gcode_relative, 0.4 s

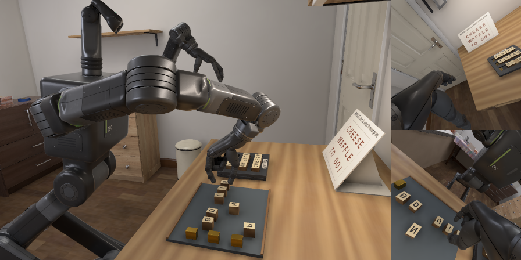R 470 -160 58, 0 0 -100, -99 13 0, 18, tips 15 24 124, 15 70 125, 6 43 74, -10 40 66, -21 39 60. L 390 320 283, 0 0 -100, -100 0 0, 96, tips 15 12 123, 21 -106 124, 4 -106 125, -13 -107 122, -28 -104 102. Base. Camera 508 -850 406, -14 95 -28, 99 14 -5

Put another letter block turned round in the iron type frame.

T1 G91 G1 X-0.1 Y-0.2 Z-1.0 A-0.1 B0.1 C-1.6 S17.3
